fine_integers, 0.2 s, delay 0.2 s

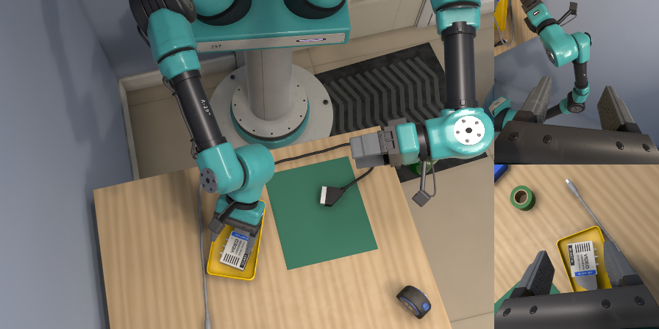R 820 -120 139, 57 -25 -79, -40 -92 0, 70. L 740 133 382, 2 -97 -24, 14 -24 96, 66. Camera 1166 -47 1358, -39 -3 -92, 5 100 -5
82050,-12015,13896,27870,-5782,9630,6973,74034,13294,38169,18104,1410,-771,6585

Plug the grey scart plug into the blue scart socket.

done
